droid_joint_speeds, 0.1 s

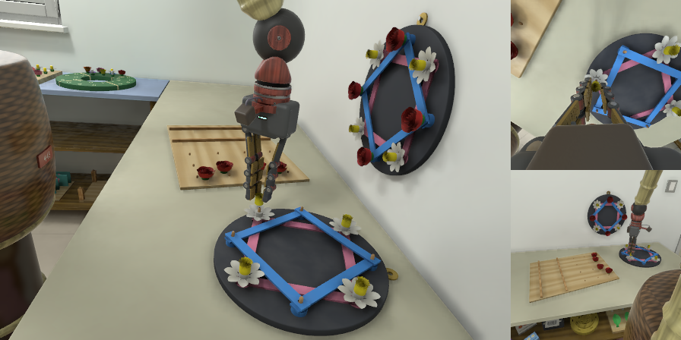R joints 12 36 32 79 0 32 -63, 635 -125 865, 0 0 -100, 78 -62 0, 17. Torso joints 313. Base. Camera 513 -656 1161, 18 89 -42, 98 -15 10

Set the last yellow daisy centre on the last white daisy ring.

[-0.01, 0.07, 0.00, -0.05, 0.00, -0.02, 0.01, 0.90, 0.000, 0.000, 0.000, 0.00]
